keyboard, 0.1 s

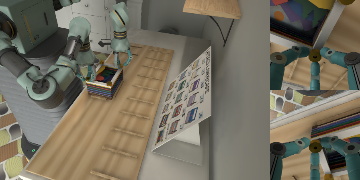R -201 566 724, 0 100 0, 91 0 41, 24, tips 0 -19 147, 17 10 147, -18 10 147. L -55 565 841, 0 100 0, -60 0 80, 24, tips 0 19 147, 18 -10 147, -18 -10 146. Base. Camera 1499, 2 66 75, 100 -3 0

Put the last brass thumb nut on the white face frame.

R> r3 q9 z16 thumb 0 -8 0 index 7 4 0 middle -6 3 0 L> a1 r3 q9 z16 thumb 0 8 -1 index 6 -3 -1 middle -6 -3 0
